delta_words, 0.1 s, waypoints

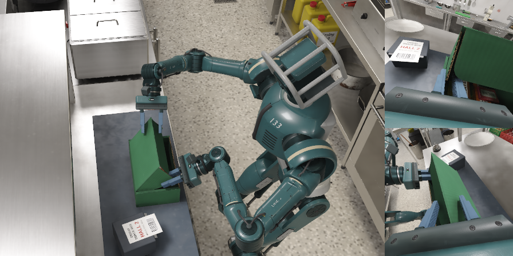R -73 1322 1181, 4 64 -77, -100 0 -4, 50. L -20 1394 1010, -88 44 -19, -22 -2 97, 16. Base. Camera 1525, 4 74 67, 100 -5 0

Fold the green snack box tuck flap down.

R left 2 down 2 tipaway 0 close 1 L right 1 away 1 tipright 1 close 1 B500500500
